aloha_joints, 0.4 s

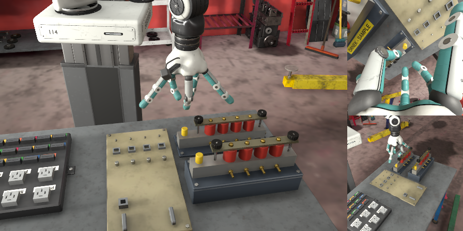R joints -50 25 118 0 37 -139, 355 357 1024, 0 0 -100, -99 -16 0, 35, tips 0 -26 146, 111 -36 131, 15 20 146, -15 20 146, -111 -36 131. Torso joints 804. Camera 1068 368 1477, -81 -5 -58, -6 100 1
[-0.880, 0.434, 2.058, -0.006, 0.645, -2.423, 0.22, 0.000, -0.026, 0.146, 0.111, -0.036, 0.131, 0.015, 0.020, 0.146, -0.015, 0.020, 0.146, -0.111, -0.036, 0.131, 0.804]

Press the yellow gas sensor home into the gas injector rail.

[-0.879, 0.368, 2.049, -0.005, 0.724, -2.424, 0.31, 0.000, -0.033, 0.146, 0.113, -0.036, 0.129, 0.019, 0.027, 0.146, -0.019, 0.027, 0.146, -0.113, -0.037, 0.129, 0.804]
